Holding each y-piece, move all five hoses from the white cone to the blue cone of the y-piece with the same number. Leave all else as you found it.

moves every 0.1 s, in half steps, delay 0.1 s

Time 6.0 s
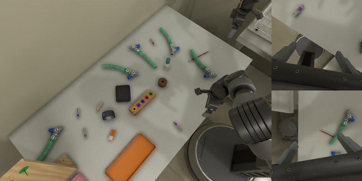C566 R635713441500600500463500407110e694627434 L587727331500600500537500593110e575619281

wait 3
R502500500498500502500
R504500500496500504500
R506502498494498506500e522510501
R508504498492498507500
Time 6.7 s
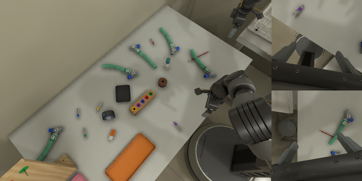C566 R636713441498600497463497407110e697629435 L587727331500600500537500593110e575619281

R508504496491498509500e530514502
R508504496489496509500e532516502
R506506494487494511500e534520504
R504508492485494513500
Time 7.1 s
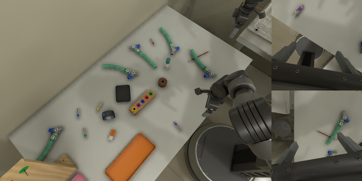C566 R637714440491599489466487407110e704633435 L587727331500600500537500593110e575619281

R503508490485494515500e540534506
R501512486485492519500e542538505
R497512482483490521500e540542504
R491512479481486523500
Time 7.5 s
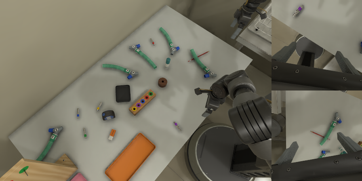C566 R637716437479595477474472407110e712641437 L587727331500600500537500593110e574619281

R485512477480484525500
R478512473480482527500
R472510466480480529500
R466508462482476531500e511564513
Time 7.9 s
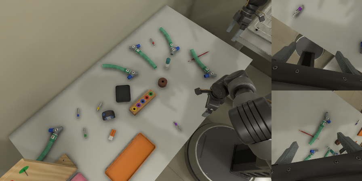C566 R634719433467587463490458410110e717650438 L587727332500600500537500593110e574619281

R461504458482474533500e505574516
R455502455482474533500e493570516
R449500453484474533500e483564515
R447498453486474529500e471562518
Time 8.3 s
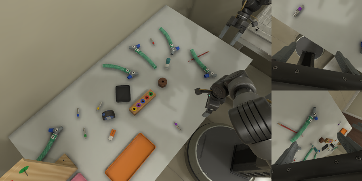C566 R625720424457572446518448417110e718664441 L588727331500600500537500593110e574619282

R443496452488476527500e459556518
R441498450491480521500e451552517
R437500452493482518500e445546519
R437500456497484512500e435534518
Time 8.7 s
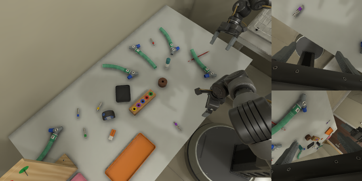C566 R613719414455559433540447425110e710676445 L587727331500600500537500593110e575619281

R435496456502484508500e425520515
R437496454504486506500e427508512
R439494454508486504500e423498509
R443490456512486503500e421486507
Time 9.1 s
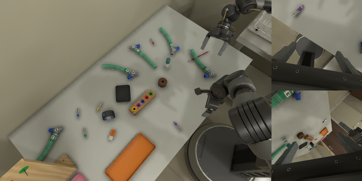C566 R598719404460558429553451431110e691681449 L587727331500600500537500593110e575619281

R446486463514486503500e424474503
R448484465518486501500e422460499
R452482469520486501500e424454495
R457480475524488501500e432446492
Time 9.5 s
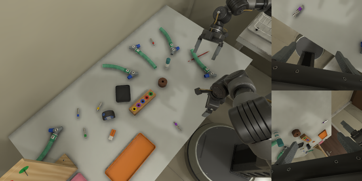C566 R588716397467566432560460431110e675673449 L587727331500600500537500593110e575619282

R461476482526490502500e441434488
R465476490526492502500e445430483
R468474496528494502500e453432481
R472472502528496502500e461428478
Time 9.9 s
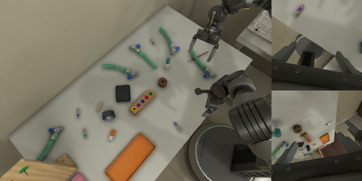C566 R580711394470577444565474429110e663660446 L587727331500600500537500593110e575619281

R477470509528498502500e470424474
R479468515530500502500e476424472
R483468519528500502500e480428471
R485468521526502502500e486434471
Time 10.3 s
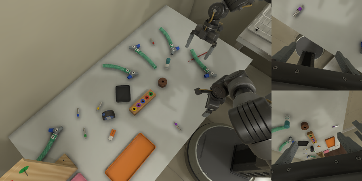C566 R576704397470587460566489426110e658644440 L587727331500600500537500593110e575619281

R486466525526504504500e492436469
R490466525526504504500e496440470
R492466526522504503500e500446472
R495468524520504501500e502452474
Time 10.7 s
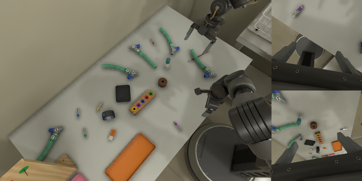C566 R573698402467592477564503423110e657632435 L587727331500600500537500593110e575619281

R497470522518504501500e501458476
R499474520516504501500e503464478
R499478518512504503500e505472482
R499482514510502503500e505478486
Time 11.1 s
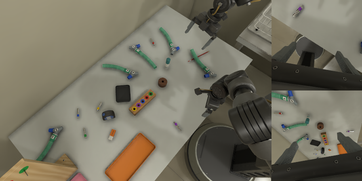C566 R573693406466593487562512422110e658626431 L587727331500600500537500593110e575619281

R501488510508502500500e503484490
R500492506e500490494
hold
hold
